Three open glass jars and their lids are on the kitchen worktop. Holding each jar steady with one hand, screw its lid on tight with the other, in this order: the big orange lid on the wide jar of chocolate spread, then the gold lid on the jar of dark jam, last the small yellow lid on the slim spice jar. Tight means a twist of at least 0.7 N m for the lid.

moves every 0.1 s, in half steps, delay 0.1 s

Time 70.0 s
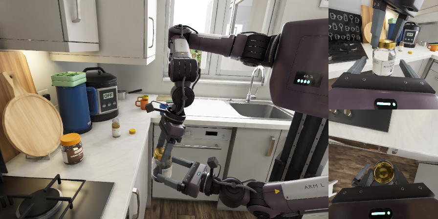C519 R500584376474596494478500598060e521488448 L511595370412500548548500588098e622546305

R437500558498508501500 L563498466
R434500561498510501500 L544498477
R431502563501510502500 L523498490
R431502563501508502500
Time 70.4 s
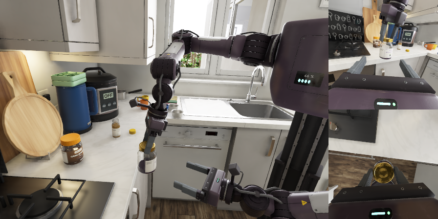C519 R485585389474596496485500599060e525491458 L521594364412501548548500588098e627544297

R432502562500510500500
R431502561500510500500
R431500561501508502500
R432498562500510503500
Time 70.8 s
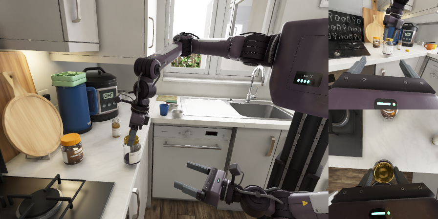C519 R468587403474596498492500600060e527493461 L521594364413500548548500587098e627544297

R434500561500510503500
R432500562501510502500
R431500561500510500500
R432500562500508500500
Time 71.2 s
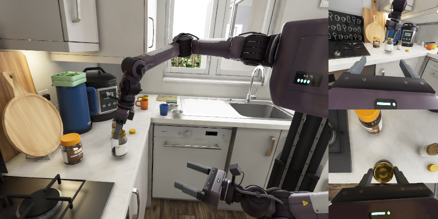C519 R452588417474596500500500600060e526494459 L521594365413500548548500587098e627544297

R432500562501508502500
R434500558500510503500
R444502552501508502500
R456504541501506502500
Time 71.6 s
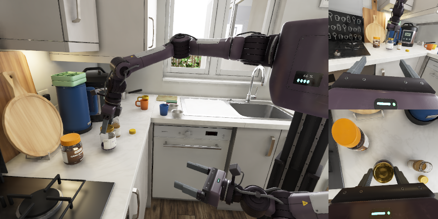C519 R437589430474596501506500600060e522495451 L521594365413500548548500587098e627544296

R474508525
R491510514501502502525
R501506504
R506502500
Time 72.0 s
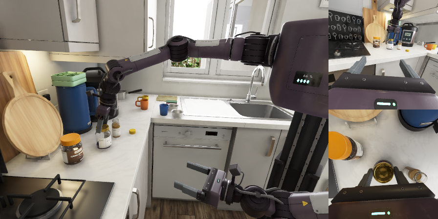C519 R432592434473596502508500600065e520497447 L521594364413500548548500587098e627544296

R506500500
hold
hold
hold
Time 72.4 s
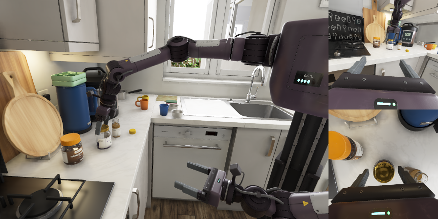C519 R432592434473596502508500600085e520497446 L521594364413500548548500587098e627544296

R508486501 L504498505498502501471
R514472501500500500474 L505498509
R521458511498502501500 L505496509
R528450529500506500500 L505496509
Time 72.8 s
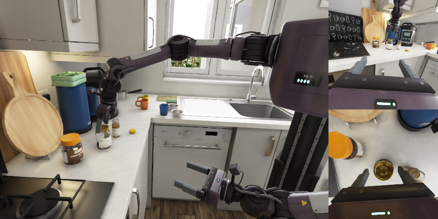C519 R434587435473596502509500600078e522495451 L521594366413500549549501587080e626544297

R535456555500512500500 L504496507
R539468572500514500500
R540480582500516500500
R537484579500516500500
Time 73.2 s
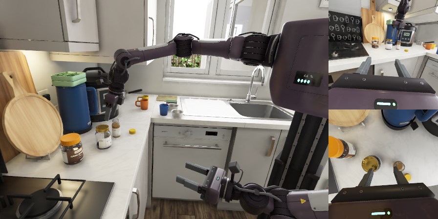C519 R441580450473596505519500598059e530494465 L521594367413500549549501587069e626544297

R529488560500512500500
R519492537500508500500
R510496518
hold
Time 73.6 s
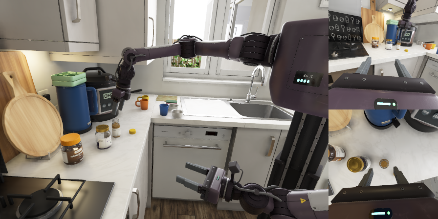C519 R445579459473596507525500597059e534495471 L521594367413500549549501587069e626544297

hold
R504496499
L504498502
hold
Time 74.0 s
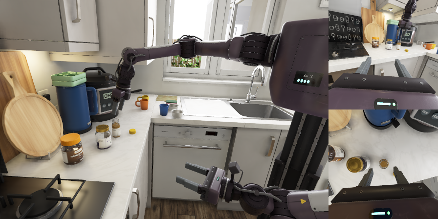C519 R445579459474596507525500597059e534495471 L521594367413500549549501587069e626544297

hold
hold
R503508500
R500522503
R497536505
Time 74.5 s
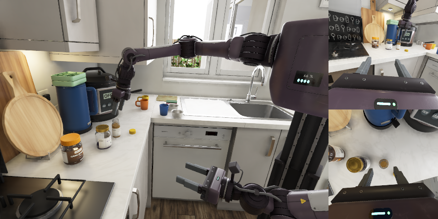C519 R445581459474596507525500597059e534496470 L521594367413500549549501587069e626544297

R493544504500500500500
R494544502
R496536501500500500460
R498524501500500500460
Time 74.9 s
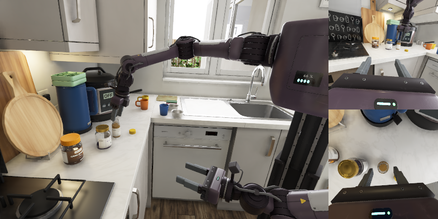C519 R443591460474596507525500597059e530496465 L521594367413500549549500587069e626544297

R500512500500500500460
hold
hold
R503496500498500501460
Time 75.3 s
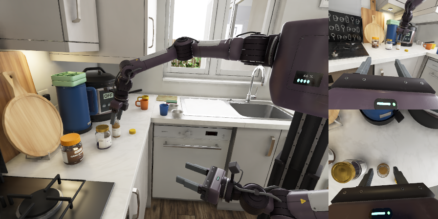C519 R442594460474596507526500597043e529497464 L521594367413500549549501587069e626544297

R503496500498500501464
hold
hold
hold
hold
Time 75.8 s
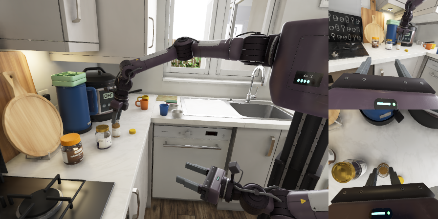C519 R442593460474596506525500597033e529497464 L521594367413500549549501587069e626544297

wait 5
R504496499
hold
hold
R506490498
R510486494500498500500
R518482481501494502500
R530480468501492502500
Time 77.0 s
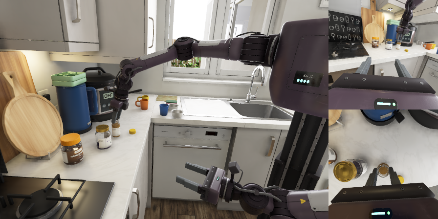C519 R443592459474596506524500597033e531496466 L521594367413500549549501587069e626544297

R546482449500488500500
R557488434499484498500
R559492427500480500500
R559494425500480500500
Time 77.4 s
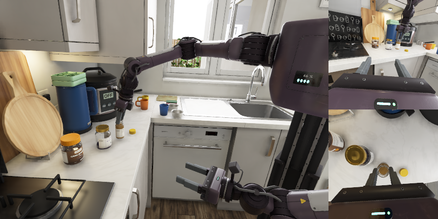C519 R452589447473596504514500599033e537497473 L521594367413500549549501587069e626544297

R560494426499482498500
R560492426499480498500
R560492426500480500500
R560492426500482500500
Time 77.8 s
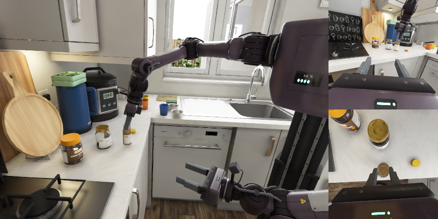C519 R465588430473596499498500600033e539497475 L521594367413500549549501587069e626544297

R560494426500480500500
R560494423500480500500
R560492426499480498500
R560492426499480498500
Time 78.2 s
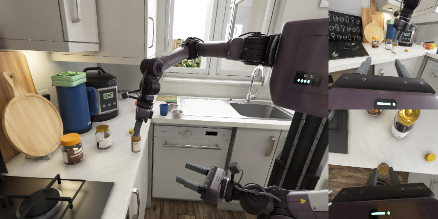C519 R478587413473596496483500599033e538497474 L521594367413500549549501587069e626544297

R560492426500482500500
R560492426500482500500
R560494426500480500500e468488464 Le497502503
R560494426500480500500
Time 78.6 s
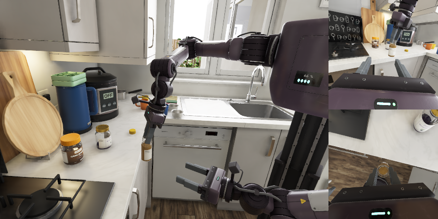C519 R491586397474596492469500595033e532496468 L521594367413500549549501587069e626545297

R558490423500480500500
R562494428500480500500
R559492430500482500500
R554492437500484500500
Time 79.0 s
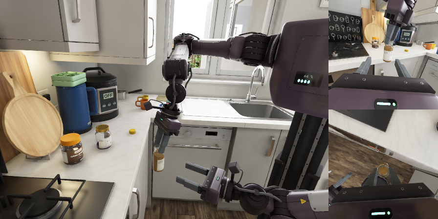C519 R504585381476596488455500589033e525493457 L521594367413500549549500587069e626545297

R540494452500488500500
R527496471499492498500
R515496487
hold
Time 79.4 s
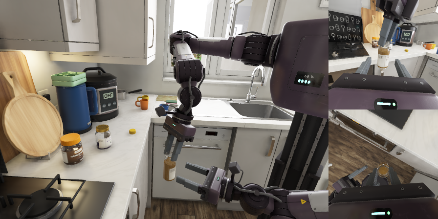C519 R511584371477596486447500585033e522492450 L521594366413500549549500587069e626545297

hold
hold
hold
hold
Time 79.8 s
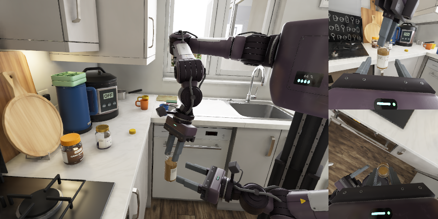C519 R511584371478596486448500585033e522492450 L521594367413500549549501587069e626545297

hold
R503498500
hold
R503498500
hold
R503498500
hold
L500498503
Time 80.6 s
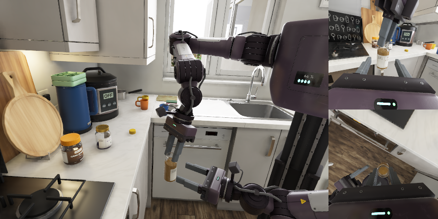C519 R511585371477596486448500585033e522492450 L521594367413500549549501587069e626545297

L491498508
L478498514
L463498522
L457498527
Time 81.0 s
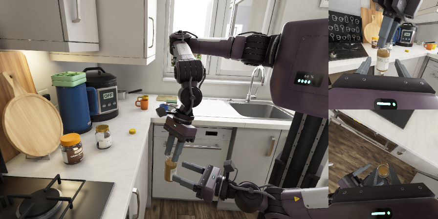C519 R511585371477596486448500585033e522492450 L515594370413500549549501587069e623546302

L460498527
L472498519500500500460
L484498512500500500460
L493498504500500500460
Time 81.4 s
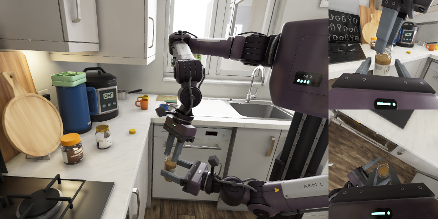C519 R511585371478596486448500585033e522492450 L508594374413500549549500587069e619547310

hold
L503498500500500500460
L503498500500500500460
L504496502500500500460
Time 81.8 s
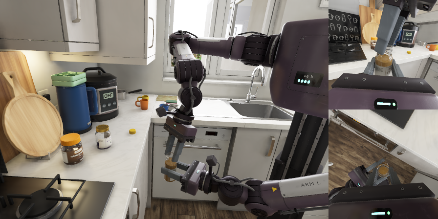C519 R511585371478596486448500585033e522492450 L507594374413500549549500587042e619547310

L504496502500500500490
L503496500501500502490
L503496500501500502490
L504498499
hold
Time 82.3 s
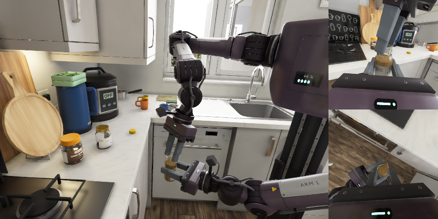C519 R511585371477596486447500585033e522492450 L507594374413500549549500587042e619547310

hold
hold
R502498499498500501526
hold
R503498500
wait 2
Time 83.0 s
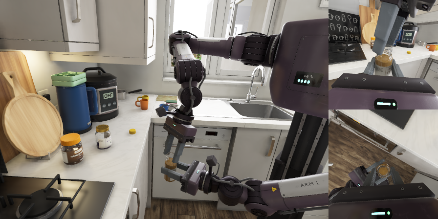C519 R511585371477596486448500585057e522492450 L507595374413500549549500587042e619547310

hold
hold
hold
R507486502
R508472506500500500505
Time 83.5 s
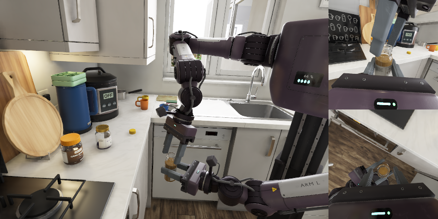C519 R511584371477596486447500585059e522492451 L507595374413500549549500587042e619547310

R504466520502504499500
R497468540500510497500 L504496502
R482484558498518494500
R468506579498526491500
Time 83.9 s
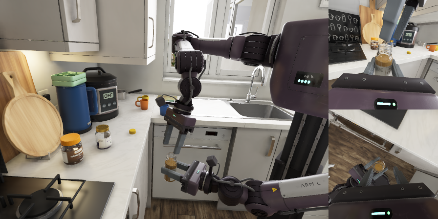C519 R510578380478597487454502589064e527493460 L507594374413500549549500587042e619547310

R459520589499530490500
R457524591498530491500
R457524591498532491500
R456524592499532490500
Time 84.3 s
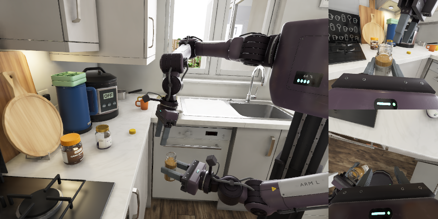C519 R499583400483598490477506597064e537497473 L507594375413500549549500587042e619547310

R456524592499532490500
R456524592499532493500
R457524594499532493500e519510513
R456522592501532492500e511508506
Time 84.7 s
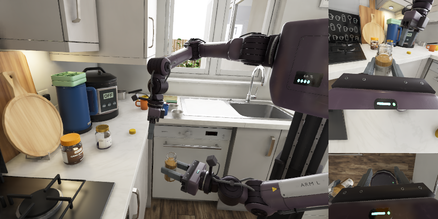C519 R488589421488599492502508600064e544498479 L507594374413500549549500587042e619547310

R456522592502532493500e499504498
R456524592502532493500e493498492
R456524592502532493500
R456522592503532495500
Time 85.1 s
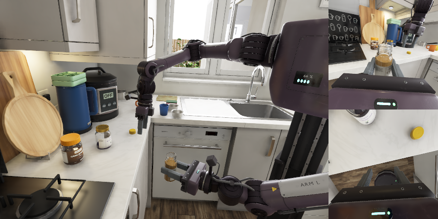C519 R477595442493600495528507596064e543499479 L507594374413500549549500587042e619547310

R458524592503532495500
R457522591503532495500
R457520588503530495500
R462518581503528495500
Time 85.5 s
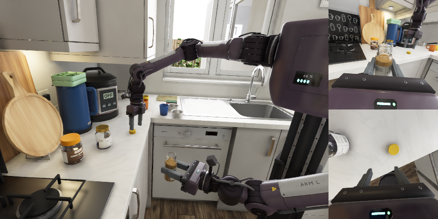C519 R467601462498600498550503586064e535498472 L507594374413500549549500587042e619547310

R472512559503522497500
R485506537503514500500
R495500518
hold
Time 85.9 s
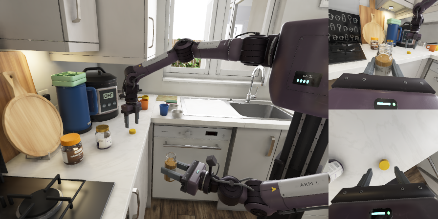C519 R462604471500600500560501580064e530499465 L507594374413500549549500587042e619547310

hold
hold
hold
R508512501
R510528502
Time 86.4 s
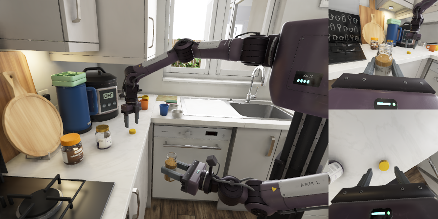C519 R462604471499600500560501580064e530499465 L507594374413500549549500587042e619547310

R507538502
R504542499500500500460
R506532498500500500460
R504516499500500500460
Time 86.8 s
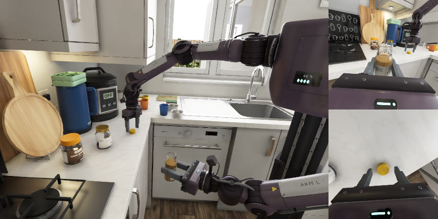C519 R463613472500600500560500580064e528503461 L507594374413500549549500587042e619547310

R504504499500500500460
R506498500500500500460
R506496500501500502490
R506496500501500502490
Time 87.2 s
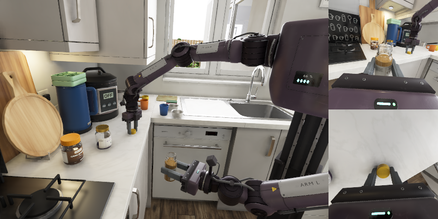C519 R463615472500600500560500580038e527503461 L507594374413500549549500587042e619547310

R504496499500500500490
hold
hold
hold
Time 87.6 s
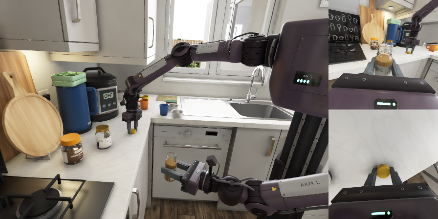C519 R463615472500600500560500580038e527503460 L507594374413500549549500587042e619547310

hold
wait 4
R506486500
R507474496500498500500
R514464480500484500500
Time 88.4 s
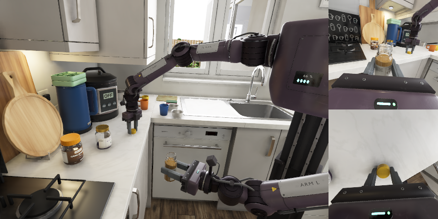C519 R463613472500600500560500580038e528502462 L507594374413500549549500587042e619547310

R522458462500466500500
R535458440500446500500
R545462421500428500500
R547464411500418500500
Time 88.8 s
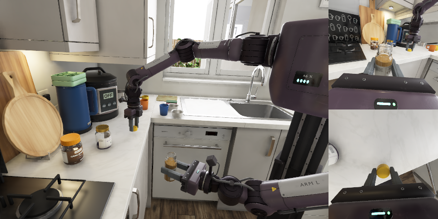C519 R468605461499600500531500595038e535498471 L507594374413500549549500587042e619547310

R547466408499416498500
R547466405499416498500
R547466405499416498500
R549468407500416500500
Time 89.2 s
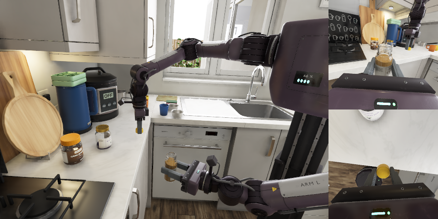C519 R478597440499600500466500594038e538497474 L507594374413500549549500587042e619547310

R550468408500416500500
R550466408500416500500
R547466408500416497500
R547466408500416497500
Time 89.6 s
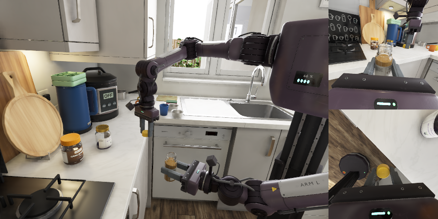C519 R489590420499600500415499553038e535496471 L507594374413500549549500587042e619547310

R549468407500416500500
R547468405500416500500
R547466408500416500500e461482446 Le500500503
R547466408499416498500
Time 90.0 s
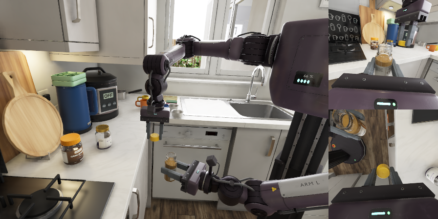C519 R499583399499600500401500490038e528494461 L507594374413500549549500587042e619547310

R549466410500418500500
R548468413500420500500e467468425
R542470418500426500500e472452426
R532476440500446500500e483462444
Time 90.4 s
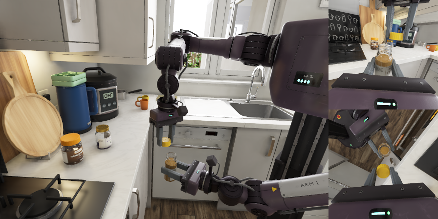C519 R509576379499600500426500433038e521486446 L507594374413500549549500587042e619547310

R522486462499466498500e490480458
R512492484499482498500e496492480
R504496499
hold
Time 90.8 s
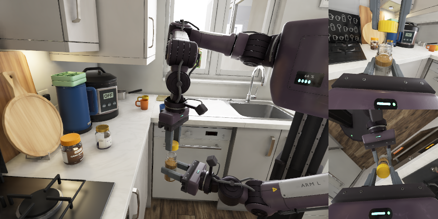C519 R512574372500600500444500417038e520484442 L507594374413500549549500587042e619547310

hold
hold
hold
hold
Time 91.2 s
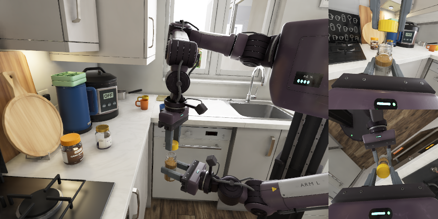C519 R512574372500600500444500417038e520484442 L507594374413500549549500587042e619547310

R503500500
hold
hold
hold
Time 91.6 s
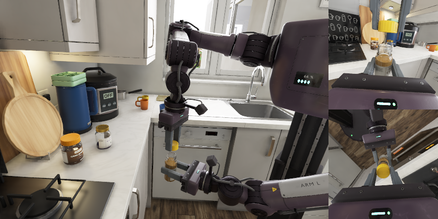C519 R512574372500600500444500417038e520484442 L507594374413500549549500587042e619547310

R503512497
R503524497
R503528497
R502526499
